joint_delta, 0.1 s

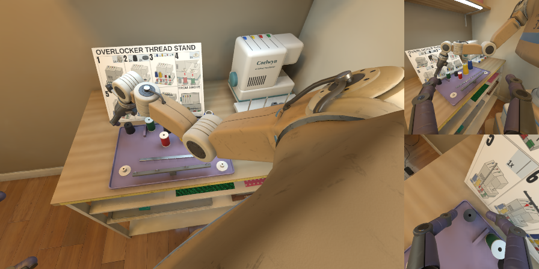R joints 42 -3 -4 62 -2 -73 92, 623 -220 82, 50 5 -87, 10 -100 0, 54, tips 0 -35 145, 0 36 146. L joints 27 45 -21 110 -60 30 135, 346 112 272, 1 -99 -13, -100 -1 -2, 126, tips 0 75 146, 0 -74 147. Torso joints 541. Base. Head -48 52. Camera 70 -55 603, 41 -46 -79, -74 -67 0

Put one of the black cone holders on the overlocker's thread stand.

R497500498494501509500499t500499500i500500500 B500500500
